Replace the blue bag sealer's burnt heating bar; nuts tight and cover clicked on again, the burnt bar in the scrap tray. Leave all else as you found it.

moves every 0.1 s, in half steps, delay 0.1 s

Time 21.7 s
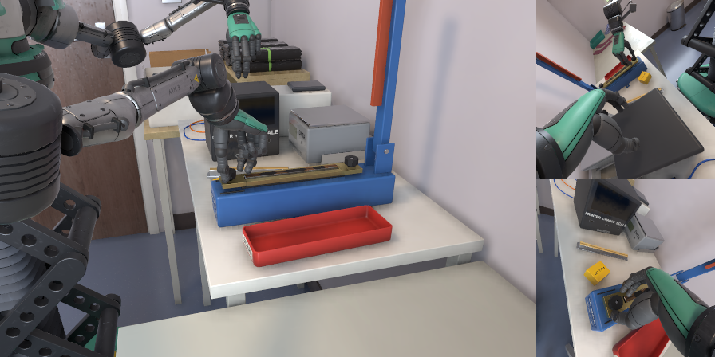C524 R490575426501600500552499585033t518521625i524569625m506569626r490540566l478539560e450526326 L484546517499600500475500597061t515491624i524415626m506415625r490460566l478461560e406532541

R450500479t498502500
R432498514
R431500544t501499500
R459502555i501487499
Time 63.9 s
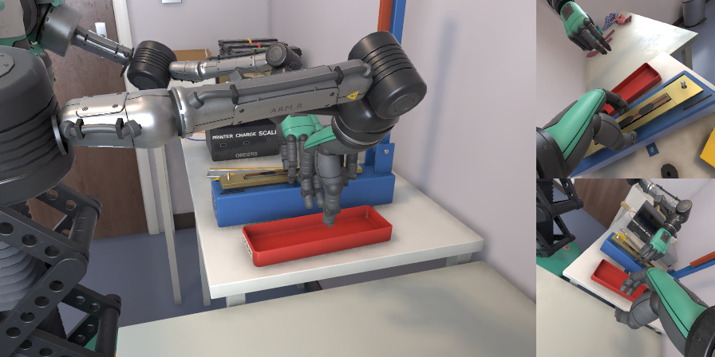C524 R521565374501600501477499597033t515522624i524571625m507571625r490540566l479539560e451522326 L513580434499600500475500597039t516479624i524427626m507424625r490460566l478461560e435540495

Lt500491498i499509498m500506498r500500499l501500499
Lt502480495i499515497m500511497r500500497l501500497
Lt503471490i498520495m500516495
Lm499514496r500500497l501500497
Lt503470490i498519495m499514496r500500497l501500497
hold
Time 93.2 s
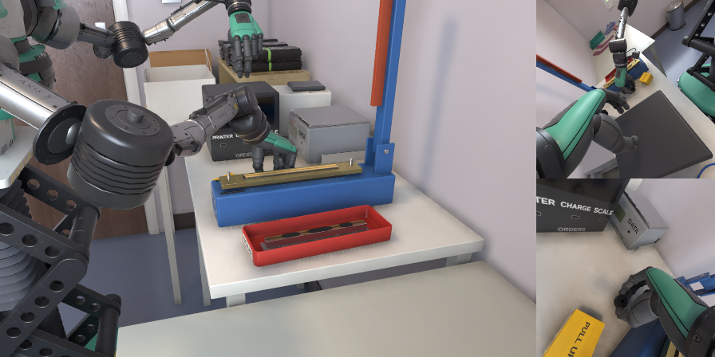C524 R504594457500600500572500569020t515527624i523563626m506560625r490540562l479540556e462540358 L485546515500600500476500597054t515488624i524419625m506418625r490460566l478461560e408532541

R486450489500496500500r500500497l500500498
R473442479500492500500i500495498l500500498
R463432472500488500500t501510498m500495498r500501497l500501498
R455426466499486501500t501511497i499495498l500501498
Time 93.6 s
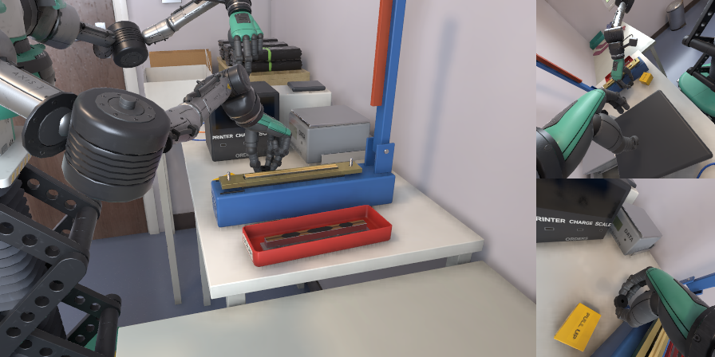C524 R500583454501600501570499572019t515527624i524563625m506560625r491540559l479540554e463536354 L485546515500600500476500597054t515488624i524419625m506418625r490460566l478461560e408532541

R450424462499486501500t501512497m500494498r499501498l500501498
R450426459500486500500r499501499
R450448445499484501500l500501499
R452472430499484501500e468468424
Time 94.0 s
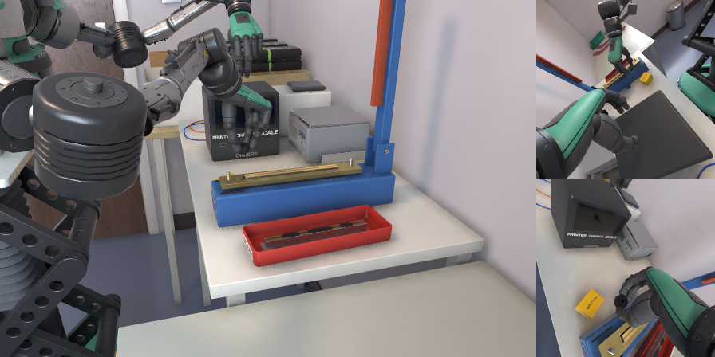C524 R489567445501600500561499579019t515527624i523563625m506560625r490541556l478541552e461530344 L485546515500600500476500597054t515488624i524419625m506418625r490460566l478461560e408532541

R470492422500486503500r500502499
R490504425500488503500
R500516446499490501500
R500524472
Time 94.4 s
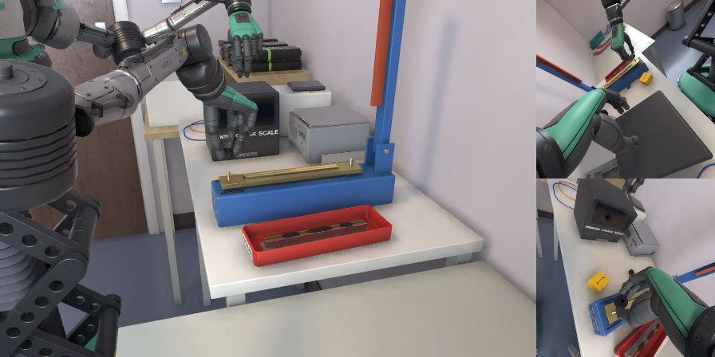C524 R484567429501600500553500585019t515527624i523563625m506560625r490543556l478542551e451523326 L485546515500600500476500597054t515488624i524419625m506418625r490460566l478461560e408532541

R501518490
hold
hold
hold
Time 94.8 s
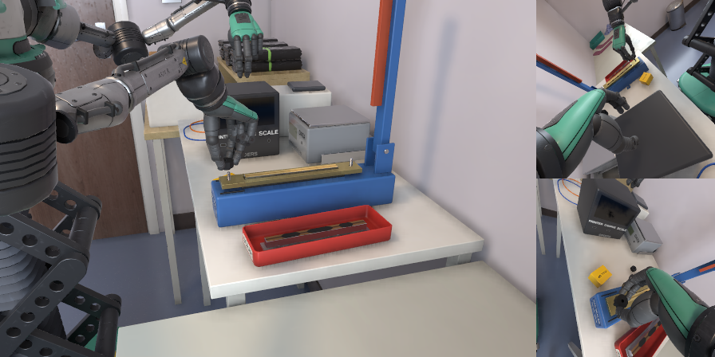C524 R484569428500600500552500585019t515527624i523563625m506560625r490543556l478542551e450524325 L485546515500600500476500597054t515488624i524419625m506418625r490460566l478461560e408532541

R503500497
R506502497
R506506500
R503508500
R500508500
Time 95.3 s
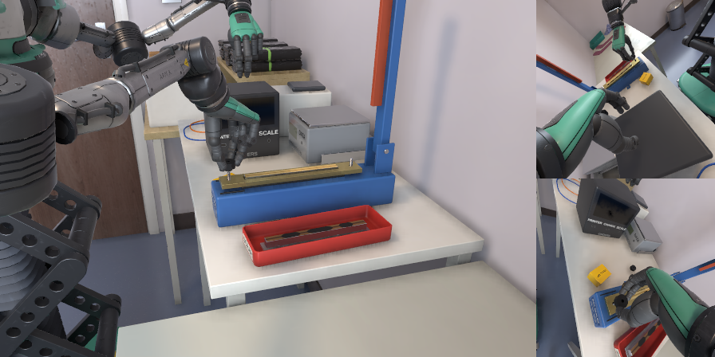C524 R485570427500600500552500585019t515527624i523563625m506560625r490543556l478542551e450524325 L485546515500600500476500597054t515488624i524419625m506418625r490460566l478461560e408532541

R499508499
R499510499
R500510500
R500510500
